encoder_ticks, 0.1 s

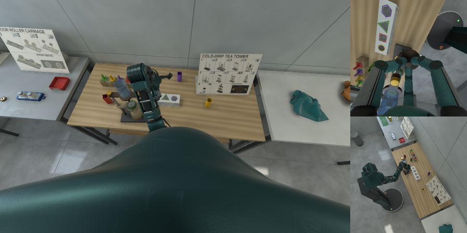R joints -24 25 115 -23 -104 -157, 490 138 297, 1 0 -100, -98 20 -1, 10, tips 0 -13 152, 13 7 152, -11 6 152. Torso joints 770. Base. Camera 91 3 883, 43 2 -90, 6 -100 0
1772,2333,3355,1785,865,261,10,0,-13,152,13,7,152,-11,6,152,770,0,0,2048

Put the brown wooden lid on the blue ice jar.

1746,2417,3343,1797,800,213,0,0,-7,149,4,2,147,-2,1,147,770,0,0,2048
